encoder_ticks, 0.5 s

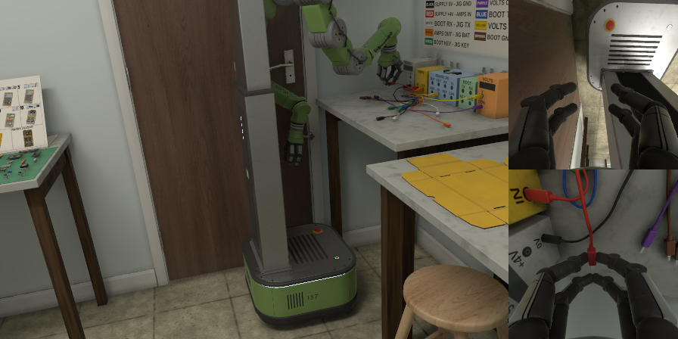R joints -34 24 10 79 153 115 -9, 523 163 911, 16 34 -93, -98 -9 -20, 5, tips 19 -12 145, 18 9 145, -18 3 146, -18 -6 145. L joints -9 -49 17 85 160 80 -105, 56 193 600, -25 0 -97, 0 -100 0, 50, tips 18 33 146, 18 -33 146, -18 -33 146, -18 33 146. Torso joints 742. Base. Camera -408 -1714 1305, 14 93 -35, 98 -19 -10
1659,2319,2165,2952,3787,3361,1948,5,19,-12,145,18,9,145,-18,3,146,-18,-6,145,1947,1492,2243,3013,3865,2953,855,50,18,33,146,18,-33,146,-18,-33,146,-18,33,146,742,0,0,2048

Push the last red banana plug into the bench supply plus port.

1709,2231,2210,2977,3724,3534,1632,0,18,15,129,20,-27,121,-18,-34,117,-18,31,117,1949,1492,2243,3013,3865,2953,854,50,18,33,146,18,-33,147,-18,-33,147,-18,33,147,742,0,0,2048
